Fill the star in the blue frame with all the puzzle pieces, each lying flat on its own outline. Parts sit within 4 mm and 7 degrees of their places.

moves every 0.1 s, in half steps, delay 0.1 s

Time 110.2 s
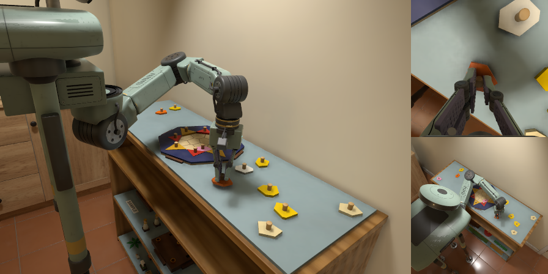C524 R517604416500600500598500478011e476546497

R496462542500526500500
R494470564500540500500
R493484585500554500500e446540542
R492496600502562501500e427528543
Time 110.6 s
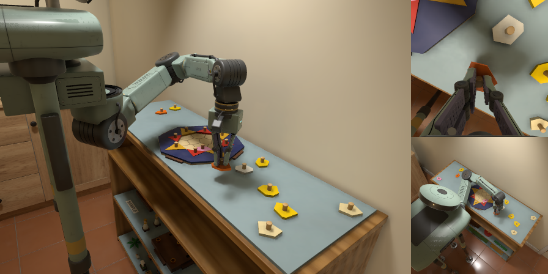C524 R516596425500600499592499460011e470549502

R492502607502568501500e415518538
R493502608501570498500e408500528
R490500608501570498500e404488520
R490500606503570500500e411488515
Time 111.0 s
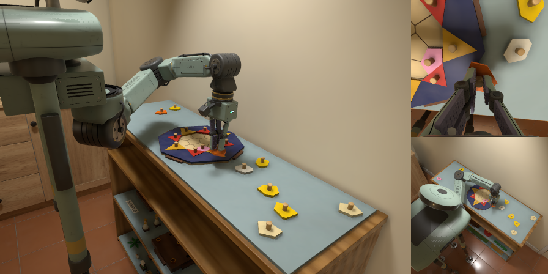C524 R515595447500600499563499422011e452553510

R492500597502564501500e430496509
R494500581502552501500e451508508
R497502560500540500500e462502504
R497508540501528498500e471490498
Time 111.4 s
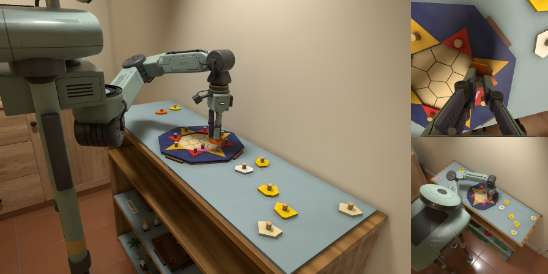C524 R513595467500600499522499403011e437553513

R498518526503518500500e480496500
R499528514503510500500e490508503
R500532507500506500500
R499528502
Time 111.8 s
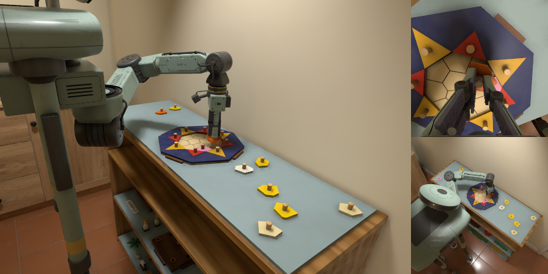C524 R512599474500600500507500400011e432553513

R498516499
hold
hold
hold
R503502500500496500500
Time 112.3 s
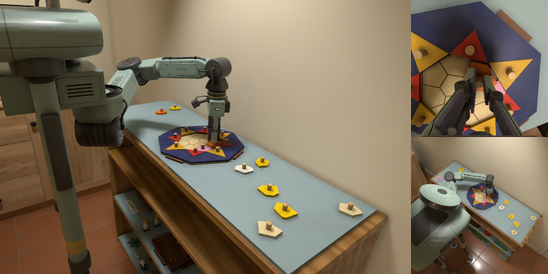C524 R512602474500600500506500400011e432555513

R503504500500494500500
R502506501
R500508500500498500500
R500510497
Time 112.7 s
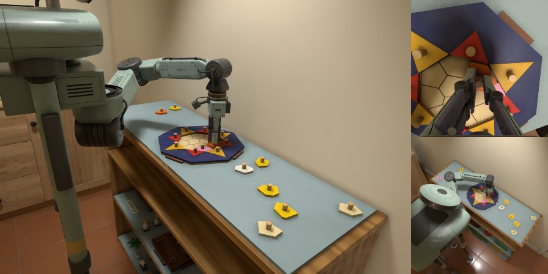C524 R513603474500600500509500400011e432556513

R500510493
R502506494
R501504498
hold
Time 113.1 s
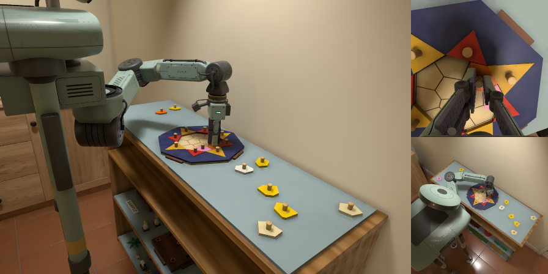C524 R513605473500600500509500400010e433556514

R500502500
hold
hold
R500502500500502500511
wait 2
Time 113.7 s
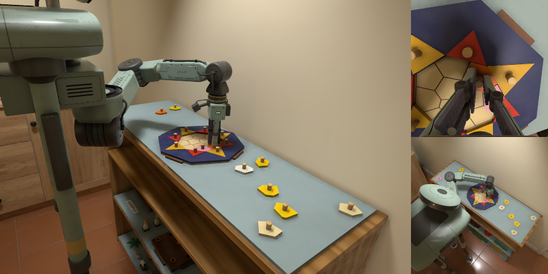C524 R513605473500600500509500400011e433556514

hold
hold
hold
R500494500
R500478500
